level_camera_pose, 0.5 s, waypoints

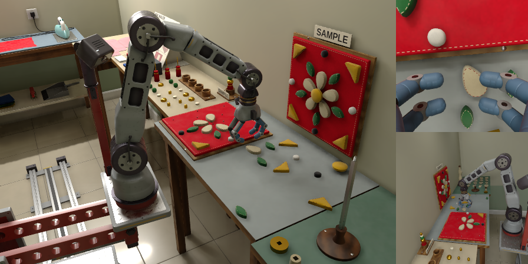R 149 704 1166, -1 100 0, 92 1 38, 41, tips 18 -29 130, 18 28 130, -18 29 130, -18 -29 131. Base. Camera 756, -3 50 87, 100 5 0
R537676541499600500592501538041t500500500i500500500m500500500r500500500 B500500500

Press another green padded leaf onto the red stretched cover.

R547682523500600500590500544041
